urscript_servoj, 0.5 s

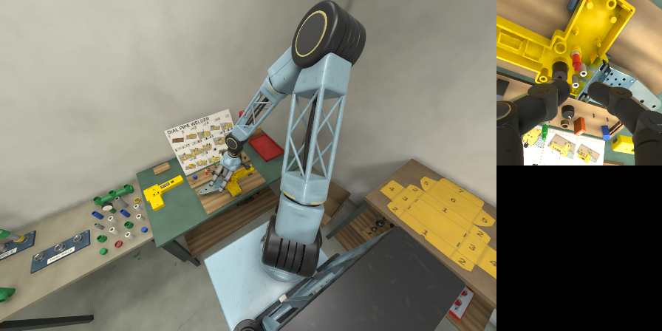R joints 46 35 42 133 -40 18 -90, 555 -33 101, 13 17 -98, -47 88 9, 18, tips 0 -22 176, 30 125 157, 0 19 178, -30 123 159. Torso joints 539. Base. Camera 5 164 875, 55 -32 -77, -51 -86 0
servoj([0.8071, 0.6164, 0.7355, 2.3126, -0.7065, 0.3202, -1.5747])
rq_move(225)
set_thumb([0.000, -0.022, 0.176])
set_index([0.030, 0.125, 0.157])
set_middle([0.000, 0.019, 0.178])
set_ring([-0.030, 0.123, 0.159])
set_torso([0.539])
set_base([0.000, 0.000, 0.0000])

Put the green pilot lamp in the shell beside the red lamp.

servoj([0.7012, 0.7814, 0.7944, 2.0023, -0.7156, 0.6558, -1.7531])
rq_move(211)
set_thumb([0.000, -0.026, 0.176])
set_index([0.030, 0.124, 0.158])
set_middle([0.000, 0.024, 0.178])
set_ring([-0.030, 0.125, 0.157])
